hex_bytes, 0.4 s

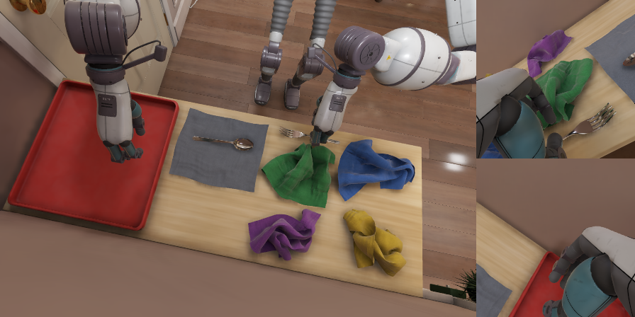R -222 593 224, -1 100 0, -14 0 -99, 30, tips 21 33 153, 30 83 155, 6 83 154. L 249 715 308, 0 100 1, 18 -1 98, 7, tips 24 -39 133, 26 -78 135, 8 -54 93. Base. Camera 765, 3 96 29, 100 -3 0

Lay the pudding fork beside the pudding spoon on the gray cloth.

800800800800800800C078008008008008008008008008007E27C69787FC7FC7E0F03800800800800800800800800800800800800
